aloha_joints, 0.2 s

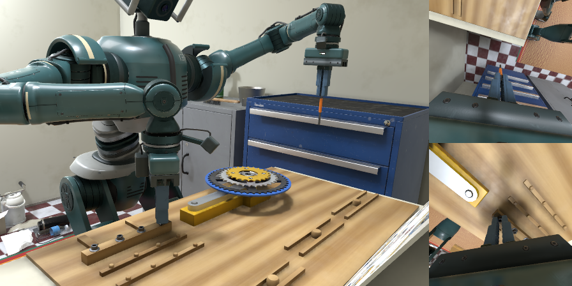R joints 79 60 -81 116 -95 92 0, 407 -250 41, 0 0 -100, 82 -57 0, 8. L joints 144 62 -126 102 115 -98 125, 408 346 233, 0 0 -100, -100 -3 0, 4. Torso joints 322. Base. Camera 875 -647 321, -64 73 -23, 75 67 4
[2.516, 1.085, -2.206, 1.779, 2.010, -1.719, 2.187, 0.04, 1.385, 1.041, -1.407, 2.021, -1.652, 1.613, 0.004, 0.07, 0.322, 0.000, 0.000, 0.000]

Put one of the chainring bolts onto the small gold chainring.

[2.516, 1.085, -2.206, 1.778, 2.010, -1.719, 2.187, 0.00, 1.384, 1.041, -1.408, 2.021, -1.652, 1.612, 0.003, 0.00, 0.322, 0.000, 0.000, 0.000]
